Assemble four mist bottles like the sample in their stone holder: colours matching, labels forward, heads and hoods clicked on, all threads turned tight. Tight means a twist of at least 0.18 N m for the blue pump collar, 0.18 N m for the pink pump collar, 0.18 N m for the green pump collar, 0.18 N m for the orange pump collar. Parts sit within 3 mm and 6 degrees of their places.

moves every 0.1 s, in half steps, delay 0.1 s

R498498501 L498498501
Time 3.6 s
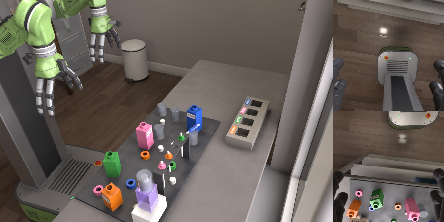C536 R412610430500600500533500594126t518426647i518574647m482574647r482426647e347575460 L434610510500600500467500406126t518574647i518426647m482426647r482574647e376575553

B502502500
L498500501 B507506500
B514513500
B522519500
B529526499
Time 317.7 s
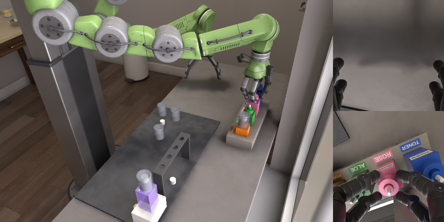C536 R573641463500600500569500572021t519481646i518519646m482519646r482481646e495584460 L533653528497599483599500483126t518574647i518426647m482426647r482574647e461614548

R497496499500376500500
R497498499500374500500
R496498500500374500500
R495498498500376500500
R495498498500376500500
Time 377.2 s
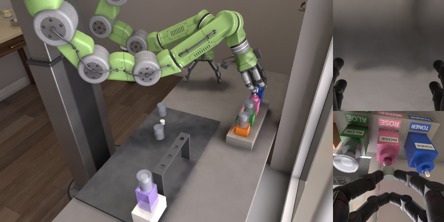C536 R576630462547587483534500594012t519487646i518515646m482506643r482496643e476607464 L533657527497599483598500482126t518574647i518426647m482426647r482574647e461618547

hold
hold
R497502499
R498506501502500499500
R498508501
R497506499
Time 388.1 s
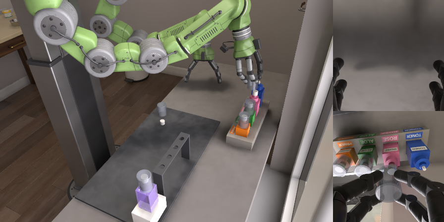C536 R570623464527594480556501583014t519485645i518516646m482514645r482486645e482596466 L533657527497599483598500482126t518574647i518426647m482426647r482574647e461618547

R505506502i501471485m501474487r501525488
R499502498t499515493i501475487m501477489r501522490
Rt499511496i501480491m501483493r501516494
Ri501480490m501483492r501516493
Rt499511495i501480490m502482492r502517493
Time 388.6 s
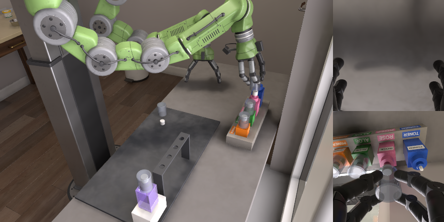C536 R572625465528594480557501582015t519485645i518516646m482515645r482485645e484596467 L533657527497599483598500482126t518574647i518426647m482426647r482574647e461618547

R496506500501500497500i502480491m502483493r502517493
R493518499502498495500i502480491m502483493r502518493
R492526497502498495500i502480491m502483493r502518493
R495528496i502480491m502483493r502518493
R496522497i502480491m502483493r502518493
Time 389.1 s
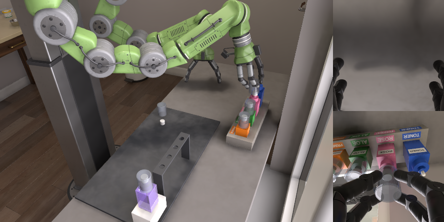C536 R571629465531593481556498583015t519484645i518516645m482515645r482485645e482600466 L533657527497598483598500482126t518574647i518426647m482426647r482574647e461618547

R497516499i502480491m502483493r502518493
R499508498i502480491m502483493r502518493
R503504496i502480491m502483493r502518493
R504502494503500501500i502480491m502483493r502518493
R502504495505500506500i502480491m502483493r502518493
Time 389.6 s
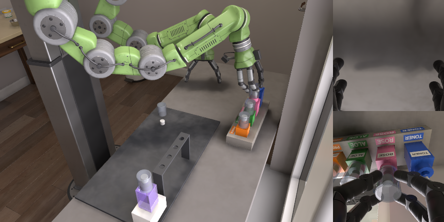C536 R572632464531593481556498583015t519484645i518516645m482515645r482485645e481602466 L533657527497599483598500482126t518574647i518426647m482426647r482574647e461618547

R502510495507500510500i502480491m502483493r502518493
R503514496508500512500i502480491m502483493r502518493
R499516498507500510500i502480491m502483493r502518493
R497516499i502480491m502483493r502518493
R497518499i502480491m502483493r502518493
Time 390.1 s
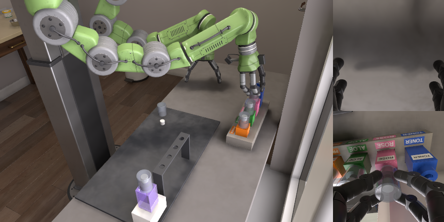C536 R573636464523596487556498583015t519484645i518516645m482515645r482485645e485599464 L533657527497599483598500482126t518574647i518426647m482426647r482574647e461618547

R497520499i502480491m502483493r502518493
R496522497t499514494i502477489m502480491r502521491
R496522497t499516493i502475487m502477489r502524489
Rt499518492i502472485m502474487r502526488
Ri502472485m502474487r502526487
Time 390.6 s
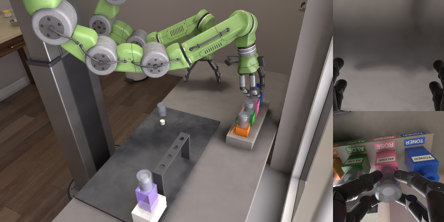C536 R573637464524596487556497583015t519485645i518515645m482514645r482485645e485599464 L532657527497598483598500482126t518574647i518426647m482426647r482574647e461618547

Ri502472485m502475487r502526487
R495512498i502472485m502475487r502526487
R496500500i502472485m502475487r502526487
R497494499t499509496i501485494m501487495r501514495
R497494499t500499500i500499500m500500501r500500501
Ri500501500m500501500r500499500
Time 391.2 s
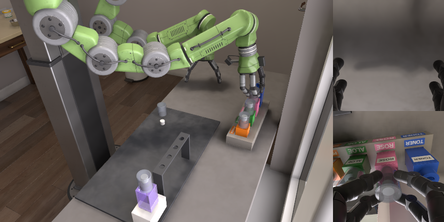C536 R573637464523597487556498583015t519485645i518516645m482514645r482485645e485599464 L533658527497599483598500482126t518574647i518426647m482426647r482574647e461618547

Rt500499500i500501500m500501500r500499500
Rt500499500i500501499m500501499r500499499
Rt500498499i500502499m500501499r500498499
Rt499493500i500506500m500508500r500493500
Rt499492501i500508501m500510501r500491501
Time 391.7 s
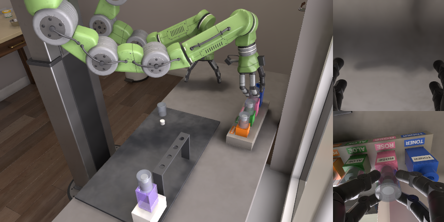C536 R573637464523596487556498583021t519481645i518519645m482517646r482482645e485599464 L533657527497599483598500482126t518574647i518426647m482426647r482574647e461618547

Rt499493502i500506501m500508501r500493501
Rt500498501i500503501m500503500r500497501
R496498497
Rm500499500
R496498497
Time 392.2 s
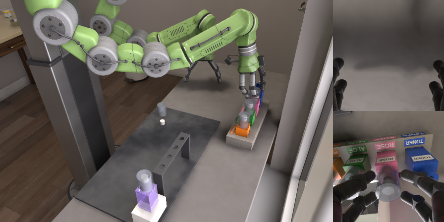C536 R572636464523596487556498583036t518474646i518526646m482526646r482474646e485599464 L533657527497599483598500482126t518574647i518426647m482426647r482574647e461618547

hold
hold
R493476499
R486456498
R466458499
R442476500500504500500t500499500
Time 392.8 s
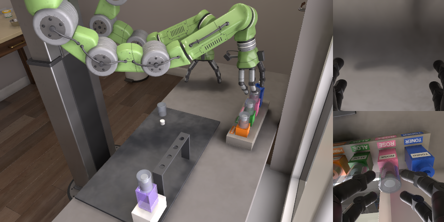C536 R571631463524596487556498583036t518474646i518526646m482525646r482474646e484598464 L533657527497598483598500482126t518574647i518426647m482426647r482574647e461618547

R419492499497506499500t500503500i500494499m500495499r500506499
R401504499497508499500t500501500i500499500m500499500r500501500
R392514499498508501500t500504499i500493498m500494498r500507498
R392520499498510501500t500501501i500501501m500501501r500499501
R394524498496510502500t500502500i500496500m500497500r500504500
